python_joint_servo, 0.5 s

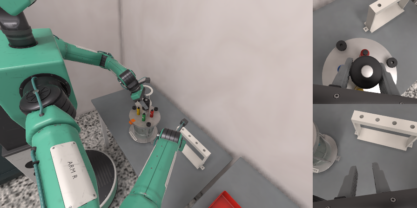R joints 100 91 -119 124 -107 40 9, 493 -404 273, 50 28 -82, 49 -87 0, 28. L joints 61 14 -79 113 -142 81 50, 509 -113 275, 44 -38 -82, -66 -75 -1, 45. Torso joints 734. Base. Camera 132 -666 895, 47 57 -67, 83 -54 12
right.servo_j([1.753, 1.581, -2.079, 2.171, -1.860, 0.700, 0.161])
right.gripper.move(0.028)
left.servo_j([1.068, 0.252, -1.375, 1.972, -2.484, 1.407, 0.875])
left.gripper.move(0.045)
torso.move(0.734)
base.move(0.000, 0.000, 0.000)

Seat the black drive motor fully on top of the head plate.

right.servo_j([1.753, 1.581, -2.079, 2.171, -1.859, 0.700, 0.160])
left.servo_j([1.105, 0.315, -1.388, 1.939, -2.281, 1.214, 0.520])
left.gripper.move(0.032)
